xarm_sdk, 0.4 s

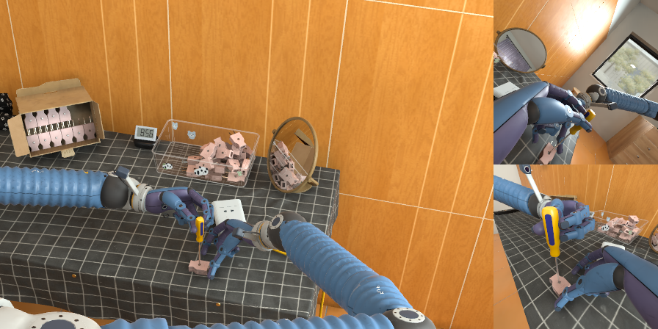R 676 -294 628, -31 56 -77, 88 47 -1, 37, tips 15 4 144, 15 78 142, 6 35 80, -9 31 70. L 668 -270 742, -70 -72 -1, -72 70 -3, 13, tips 17 -27 145, 24 -55 142, 7 -54 142, -9 -29 61. Camera -521 -616 1936, 76 15 -64, 23 -97 3
right.set_servo_cartesian([676.3, -293.6, 627.6, -179.6, -40.0, 118.0])
right.set_gripper_position(272)
right.move_thumb(15.4, 4.0, 143.7)
right.move_index(15.3, 77.5, 142.5)
right.move_middle(6.4, 34.7, 79.6)
right.move_ring(-8.9, 31.3, 70.2)
left.set_servo_cartesian([668.4, -269.7, 742.4, -118.2, -88.2, 164.1])
left.set_gripper_position(95)
left.move_thumb(17.2, -26.7, 144.8)
left.move_index(23.8, -55.0, 142.2)
left.move_middle(7.0, -54.5, 142.4)
left.move_ring(-8.8, -29.0, 61.4)

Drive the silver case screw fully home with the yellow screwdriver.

right.set_servo_cartesian([676.5, -293.4, 627.1, -179.5, -40.1, 118.0])
right.set_gripper_position(270)
right.move_thumb(15.0, 3.9, 143.6)
right.move_index(15.4, 77.6, 142.5)
right.move_middle(6.5, 34.5, 80.4)
right.move_ring(-8.9, 31.4, 69.9)
left.set_servo_cartesian([669.0, -270.2, 749.7, -113.1, -88.0, 160.0])
left.set_gripper_position(1)
left.move_thumb(18.3, -56.5, 141.4)
left.move_index(21.3, -40.1, 136.3)
left.move_middle(5.2, -41.0, 135.1)
left.move_ring(-8.8, -29.4, 61.1)
